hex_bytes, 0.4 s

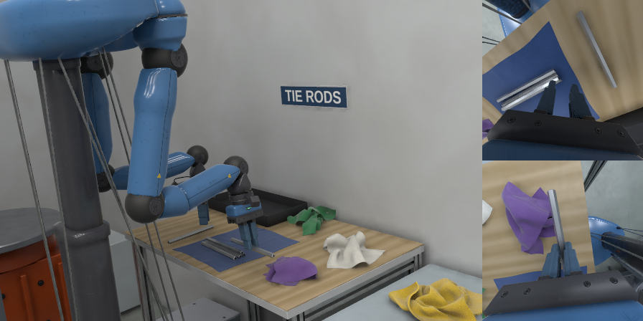R -26 586 1526, 11 98 -15, -81 0 -59, 12. L -183 601 1837, 0 100 0, 7 0 100, 28. Base. Camera 1544, -2 22 98, 100 9 0

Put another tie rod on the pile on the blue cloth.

4CF75F773800800800FFF91F9547F68077FE481AA4800800800
